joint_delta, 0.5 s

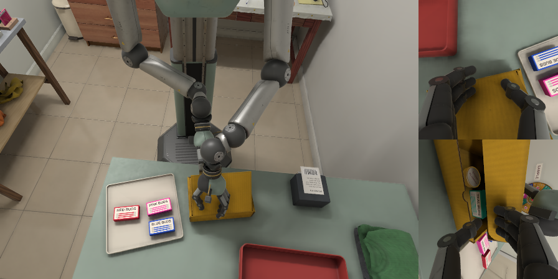R joints -1 5 -58 89 51 -32 7, 503 17 120, 83 5 -55, 55 3 83, 22, tips 0 -21 145, 23 19 146, 0 19 147, -23 21 146. L joints 32 8 -49 70 -20 -64 139, 644 20 113, 48 -1 -88, -28 -95 -14, 46, tips 0 33 146, 23 -30 146, 0 -31 146, -23 -31 147. Torso joints 923. Base. Camera 883 -53 942, -53 9 -84, 9 99 6

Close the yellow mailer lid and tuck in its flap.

R503496512511486454491504t500498500i500503500m500502500r500504501 L502500497496498498496501t500500499i500500500m500500500r500501500 B500500500
